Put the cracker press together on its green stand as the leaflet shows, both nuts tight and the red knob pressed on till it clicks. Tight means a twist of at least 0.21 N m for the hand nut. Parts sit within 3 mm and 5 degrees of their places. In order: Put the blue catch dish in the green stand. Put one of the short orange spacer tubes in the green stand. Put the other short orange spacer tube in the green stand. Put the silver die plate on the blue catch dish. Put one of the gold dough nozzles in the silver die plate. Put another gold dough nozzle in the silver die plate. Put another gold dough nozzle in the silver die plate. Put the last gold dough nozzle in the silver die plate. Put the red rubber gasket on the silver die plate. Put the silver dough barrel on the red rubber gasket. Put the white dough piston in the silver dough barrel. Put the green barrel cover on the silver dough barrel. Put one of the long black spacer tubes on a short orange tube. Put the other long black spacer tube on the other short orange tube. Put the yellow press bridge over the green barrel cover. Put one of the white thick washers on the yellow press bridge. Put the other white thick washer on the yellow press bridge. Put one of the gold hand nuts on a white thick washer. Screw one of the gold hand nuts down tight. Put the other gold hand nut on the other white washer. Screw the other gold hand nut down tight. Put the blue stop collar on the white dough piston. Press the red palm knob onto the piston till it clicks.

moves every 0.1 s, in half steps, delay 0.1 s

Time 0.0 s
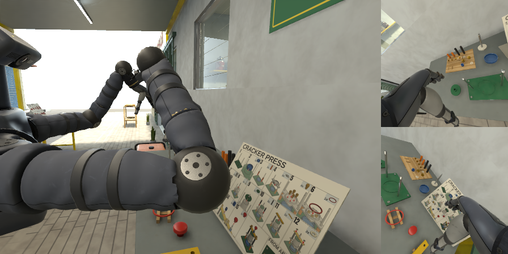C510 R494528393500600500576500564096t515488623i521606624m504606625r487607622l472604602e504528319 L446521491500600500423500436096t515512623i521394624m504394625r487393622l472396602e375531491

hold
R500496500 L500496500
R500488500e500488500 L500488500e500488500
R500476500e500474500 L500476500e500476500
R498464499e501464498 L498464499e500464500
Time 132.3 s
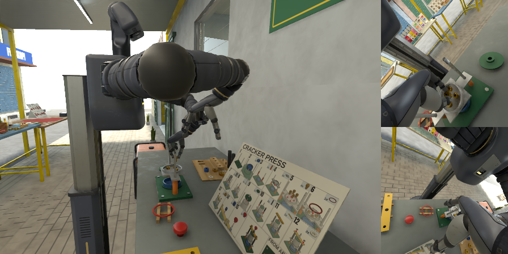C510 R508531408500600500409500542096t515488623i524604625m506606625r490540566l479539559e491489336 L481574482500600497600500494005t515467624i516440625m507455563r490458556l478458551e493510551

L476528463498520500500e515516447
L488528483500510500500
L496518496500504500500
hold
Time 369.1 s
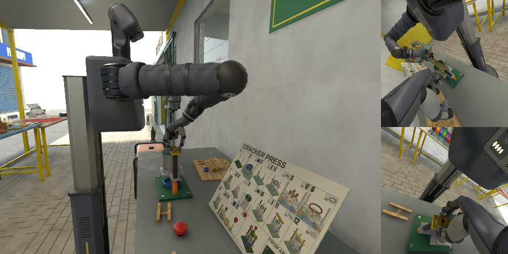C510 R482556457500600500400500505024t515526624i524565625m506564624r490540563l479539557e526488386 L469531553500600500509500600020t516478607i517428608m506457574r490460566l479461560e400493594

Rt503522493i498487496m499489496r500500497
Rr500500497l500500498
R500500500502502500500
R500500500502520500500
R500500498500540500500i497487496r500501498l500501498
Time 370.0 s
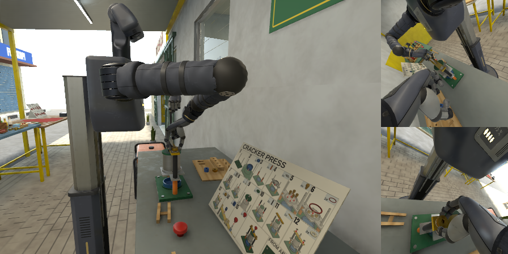C510 R482556457500600500407500538023t513526624i524564625m506564625r490541557l479540552e523487377 L469531553500600500509500600020t516478607i517428608m506457574r490460566l479461560e400493594

R502500498500550500500t507530489r499501499
R500500498500548500500m499485493r499501499l500501500
R500500498500532500500
hold
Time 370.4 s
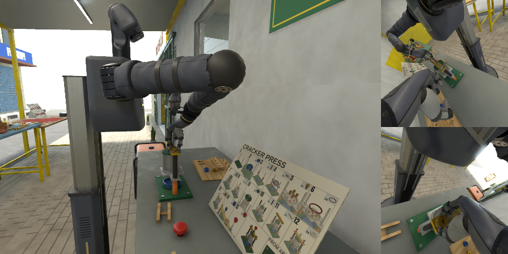C510 R482556457500600500425500566023t512527623i524564625m506564625r490541557l478541551e520484369 L469531553500600500509500600020t516478607i517428608m506457574r490460566l479461560e400493594

hold
Rt507524492i498487496m500488495r500501499
R502498498t503509498i499495499m500495499r500501500
Rt500499500i500501500m500501500r500499500
R500498498500494498500t500498500i500502500m500502500r500499500
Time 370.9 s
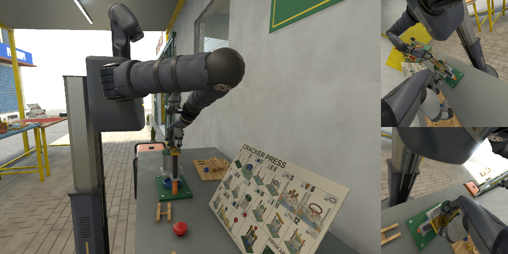C510 R482556457500600500431500572024t512526624i524565625m506565625r490543556l478542551e519484368 L469531553500600500509500600020t516478607i517428608m506457574r490460566l479461560e400493594

R500500500500462498500t500497500i500503500m500503500
R502500500500424500500t500496500i500503500m500503500
R502500502500406502500t501492501i500509500m500509500r500499502l500500502
R500500502498406500500t502494501i500507500m501509500r500499506l500499503
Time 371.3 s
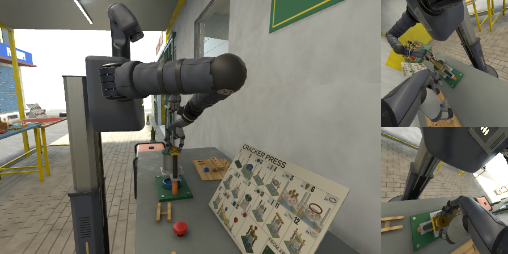C510 R483555457500600500409500541032t512522624i524569625m505569625r490541556l478542551e522486374 L469530552500600500509500600020t516478607i517428608m506457574r490460566l479461560e400493594

R498500502500438500500t503496501m501506500r500499505
R498500502500476500500t502499500i500502500l501498505
R498500498r500500502l500499503
Rt501506500i500496500m500496500r500500505l501499505
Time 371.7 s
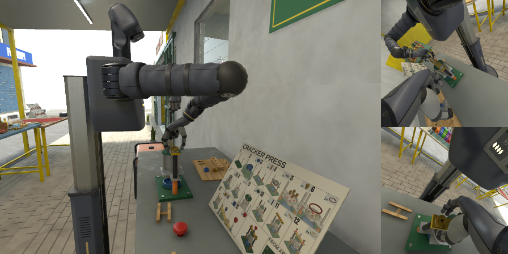C510 R482555457500600500400500504044t514517625i524575625m506576625r490540562l478540556e526488386 L469531553500600500509500600020t516478607i517428608m506457574r490460566l479461560e400493594

R500500498i500495500m500495500
Ri500495500m500495500r500500503
Rt500505500i500494500m500495500
Rt500505500i500495500m500495500
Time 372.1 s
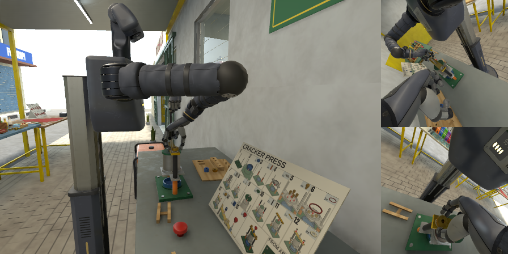C510 R482555457500600500400500504034t515523625i524571625m506572625r490540566l479539560e526488386 L469531553500600500509500600020t516478607i517428608m506457574r490460566l479461560e400493594

Ri500494500m500495500
Rt500500499i500494500m500494500
Rt500499500i500499500m500495500
Rt500503499i499497499m500499499
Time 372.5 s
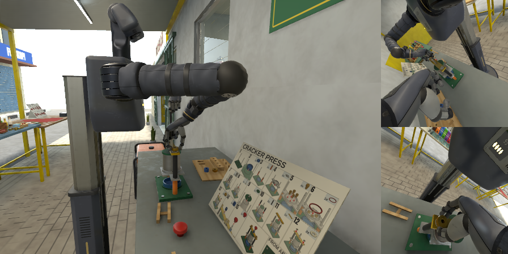C510 R482555457500600500400500505027t515524625i524566626m506566626r490540566l479539560e526488386 L469531553500600500509500600020t516478607i517428608m506457574r490460566l479461560e400493594

Rt502515497i498493498m500495498r500500499l500500499
R502502498t503527492i498487496m499490495r500500497l500500497
Rt503527492i498487496l501500497
R500502500i498486496m499489496r500500497
